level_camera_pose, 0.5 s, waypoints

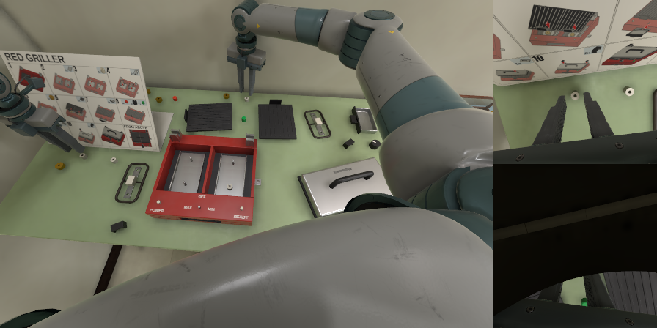R 1 536 644, 0 100 0, 90 0 -43, 30. L -579 533 356, 0 100 0, 100 0 -8, 33. Base. Camera 589, 0 87 48, 100 0 0
R500634411500600500590500457030 L355633339500600500600500492033 B500500500

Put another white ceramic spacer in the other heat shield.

L355643338500600500600500493033
